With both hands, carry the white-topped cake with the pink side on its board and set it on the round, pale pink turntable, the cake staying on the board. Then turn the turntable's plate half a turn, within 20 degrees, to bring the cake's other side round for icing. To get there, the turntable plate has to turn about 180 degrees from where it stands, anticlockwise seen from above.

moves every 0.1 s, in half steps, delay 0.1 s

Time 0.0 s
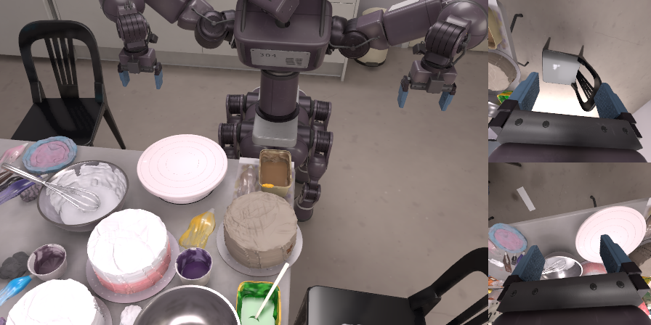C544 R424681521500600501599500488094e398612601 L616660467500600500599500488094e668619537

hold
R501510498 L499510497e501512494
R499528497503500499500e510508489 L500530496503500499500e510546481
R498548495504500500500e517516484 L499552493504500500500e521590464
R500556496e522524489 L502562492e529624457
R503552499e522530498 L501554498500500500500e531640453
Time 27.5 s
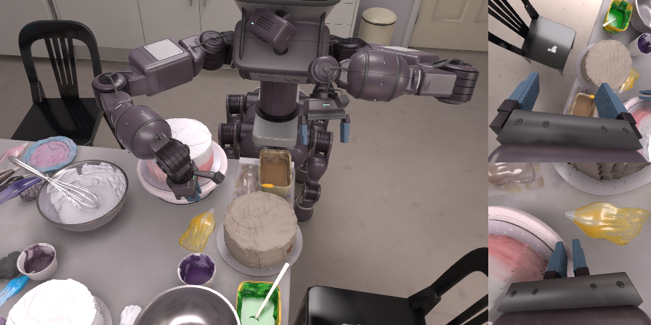C544 R470725447518597518505517402013e406678504 L553677449504580440400500493094e637649479

R546502529498462508500 L499500493
R544502532497462505500 L501498494
R542502536497460505500 L500498496
R540502539496460507500 L500500496
R537504542496460507500 L501500494
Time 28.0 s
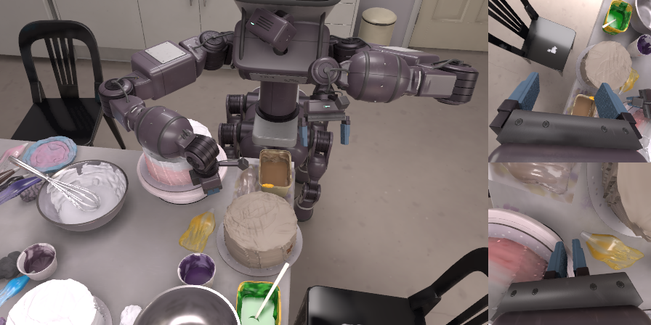C544 R481725455505598520538517409013e411678499 L553677448504580440400500493094e637650478

R533504544497462505500 L501500494
R530504547497462505500 L501500494
R526504550497460505500 L500500496
R523504551497460505500 L500500496
R520504553498462504500 L500500496
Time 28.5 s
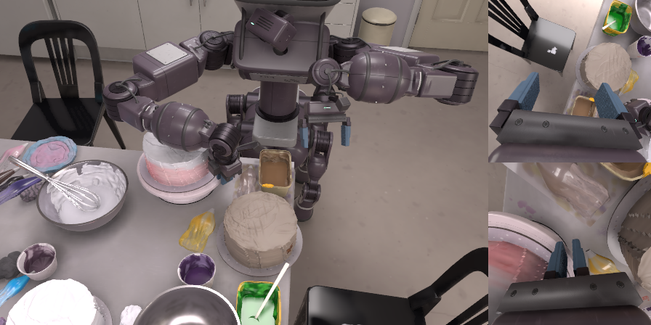C544 R489726467493598517566517427013e414678497 L553677446504580440400500493094e637650478

R514504555499462502500 L499500493
R510504555500462500500
R505504555501462498500 L500500496
R502504553501464498500 L500502496
R499504549502468501500 L501504494
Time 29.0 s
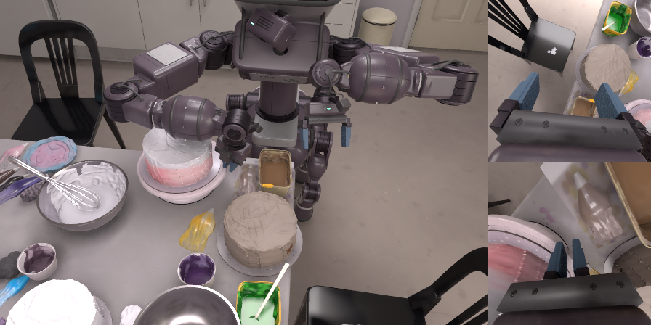C544 R492726480488598512586517452013e413679497 L553677445504580440400500493094e637650478

R497504541502474501500 L499506493
R495504531503480499500 L501508494
R496504521501486498500 L500506496
hold
hold
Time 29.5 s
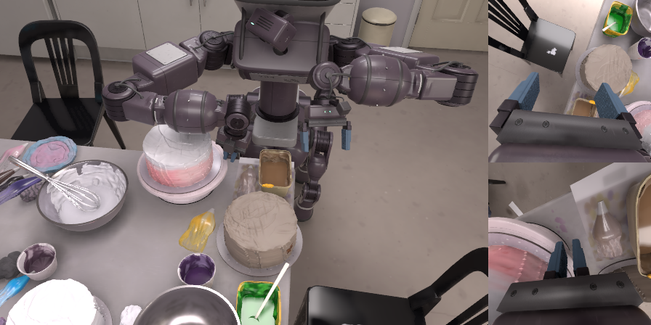C544 R491725489485598509594517470013e412679498 L553678444504580440400500493094e637651478

hold
R499506502503500499500
R497508505503496499500
R495508513501492498500
R494508520500490500500
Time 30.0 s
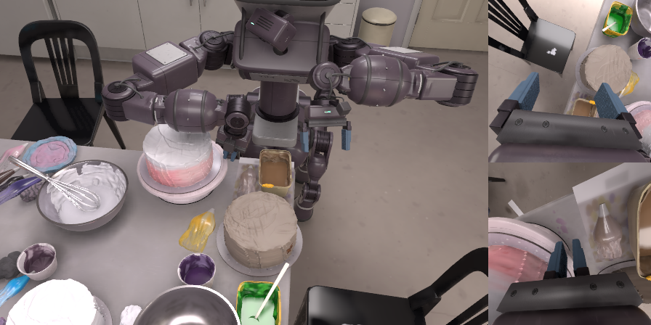C544 R491725489485598510594517472013e411679498 L553678444504580440400500493094e637651478

R492508523500488500500
R492508525503486499500
R490508524503486499500
R492508520503488499500
R493508514503492499500
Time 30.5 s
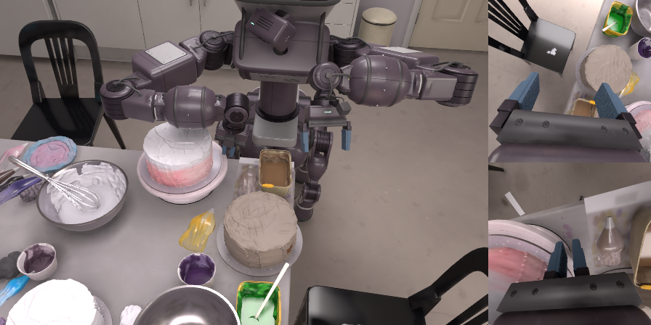C544 R489725495484598507597517483013e410679500 L553678444504580440400500493094e637651478

R495508509503496499500
R497508505
R499508502501500498500
hold
hold
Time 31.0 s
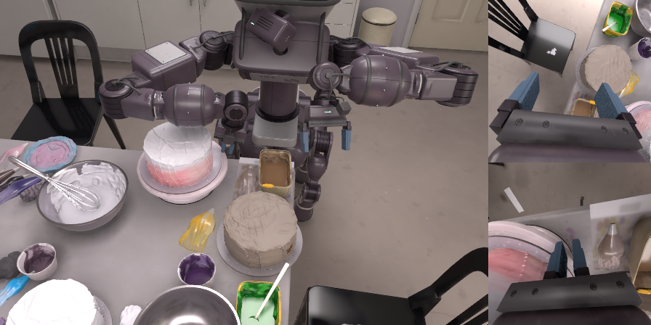C544 R488725497484598506598517487013e409679501 L553678444504580440400500493094e637651478

R498506499
R498504499
R498500499
R500496500
R500490500
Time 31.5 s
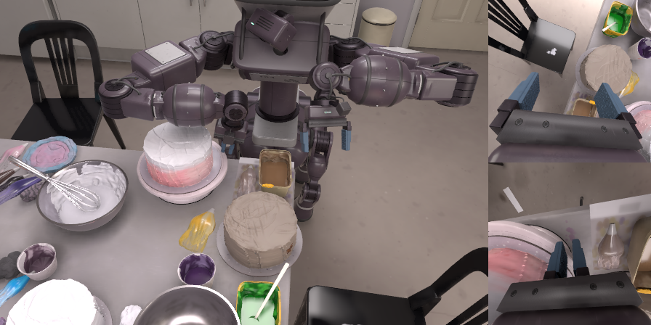C544 R488725497484598507598517487013e409679501 L553678444504580440400500493094e637651478

R500484500
R500472500
R500456500e500468500
R502434501
R504418502500500500540
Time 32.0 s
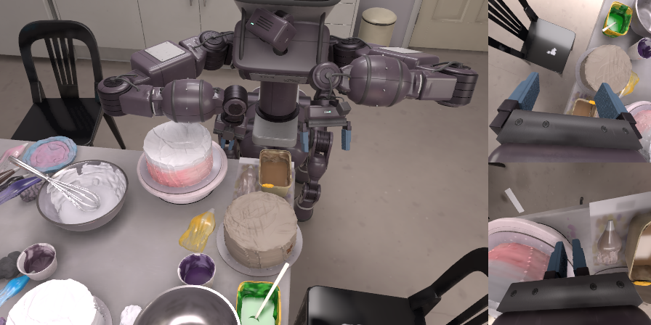C544 R488718497484598507598517486013e409673501 L553678444504580440400500493094e637651478

R504402502500500500540
R500394500500500500540e506436505
R488392498500502500540e492420523
R470400498500504500540e479424541
R439424491498512499540e453454564
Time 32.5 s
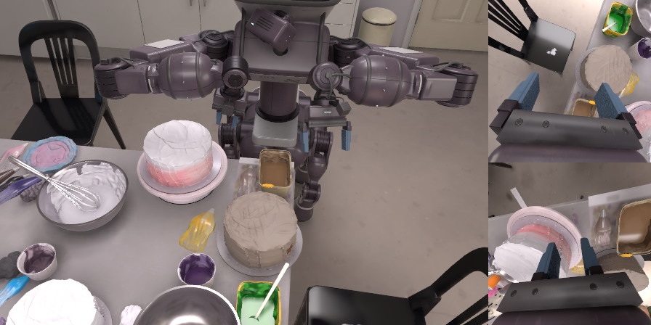C544 R487692497484599507598517486051e408656505 L553678444504580440400500493094e637651478

R413450486496520498540e432480586
R394476483496524495539
R391488484496524495500
R390498481495524497500
R389498478495524497500
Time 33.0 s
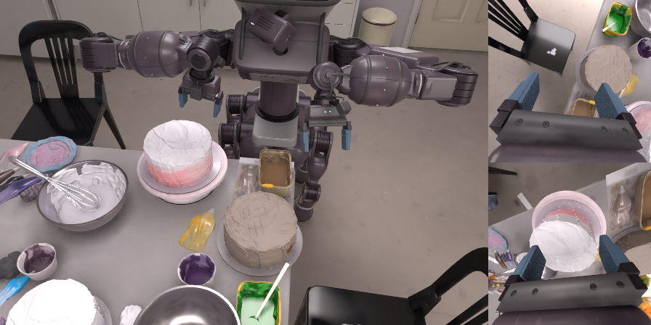C544 R464683493489599506594513468094e391655529 L553678444504580440400500493094e637651478

R389498480495524497500
R389496483495524497500
R390496481496524498500
R390496481496524498500
R390496481496524498500
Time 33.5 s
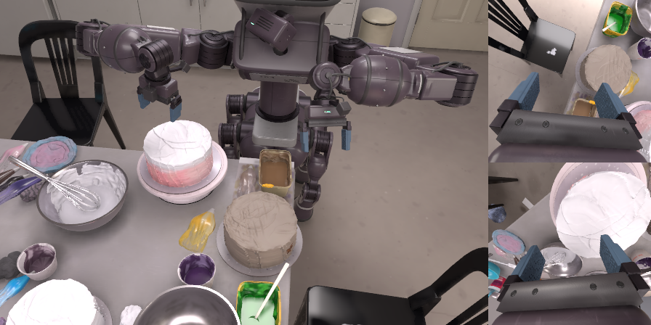C544 R436682488493600504586509449094e384655552 L553678444504580440400500493094e637651478

R390496481496524495500
R390496481496524495500
R389498480497524496500
R390498481497524496500
R393498480497524496500
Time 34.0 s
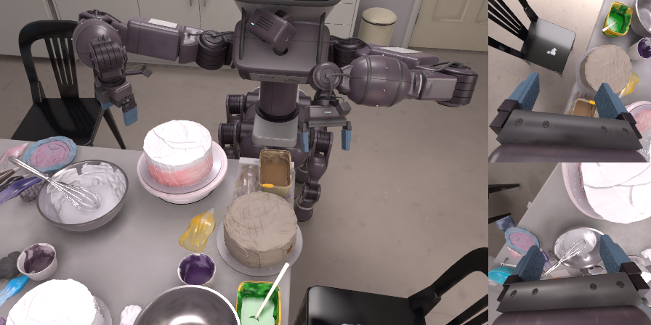C544 R408681483497600503573504432094e383654563 L553678444504580440400500493094e637651478

R403498483496522498500
R418498484496520498500
R438498488499514497500
R457500491499510497500
R479500493
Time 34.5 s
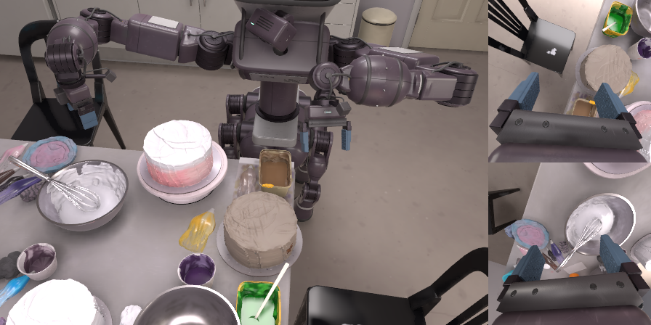C544 R387681480501600501561501421094e382654564 L553678444504580440400500493094e637651478

R492500498
hold
hold
hold
hold
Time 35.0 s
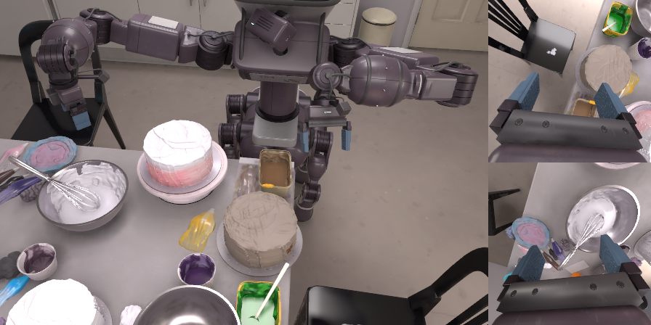C544 R385681479501600501560500420094e383654564 L553678444504580440400500493094e637651478

hold
hold
hold
hold
hold
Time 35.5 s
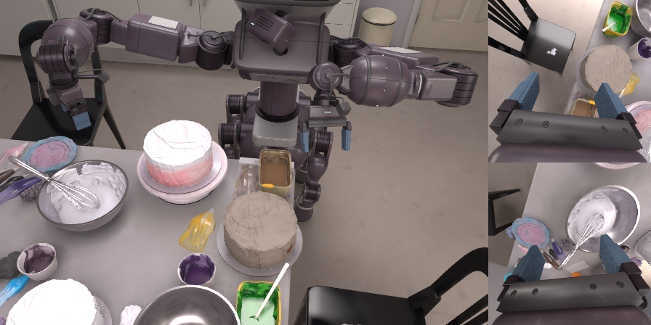C544 R385681479501600501560500420094e383654564 L553678444504580440400500493094e637651478

hold
hold
hold
hold
hold
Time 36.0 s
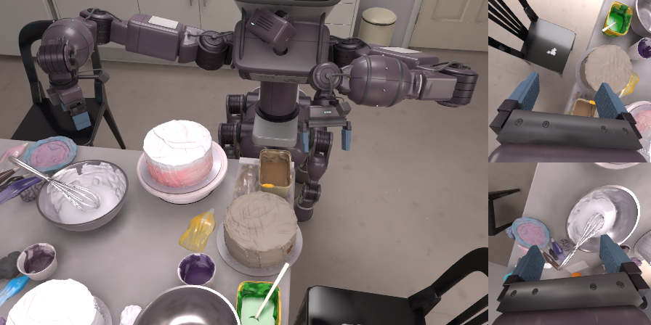C544 R385681479501600501560500420094e383654564 L553678444504580440400500493094e637651478

hold
hold
hold
hold
hold
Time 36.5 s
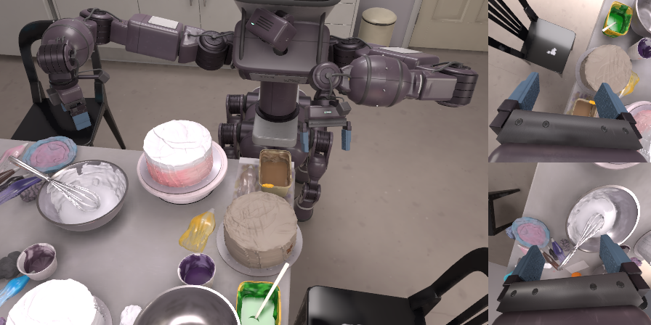C544 R385681479501600501560500420094e383654564 L553678444504580440400500493094e637651478

done
